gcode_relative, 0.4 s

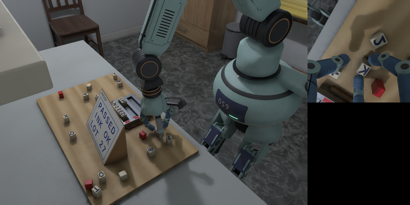R 364 -44 841, -13 9 -99, 99 10 -12, 36, tips 0 -26 146, 22 13 147, -23 13 146. Base. Camera 723 435 1429, -45 -64 -62, -82 58 0

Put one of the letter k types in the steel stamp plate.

G91 G1 X0.0 Y0.0 Z0.0 A0.0 B0.0 C0.0 S28.4
M100 (index) -5.4 -4.0 -0.2
M100 (middle) 5.7 -3.1 0.9
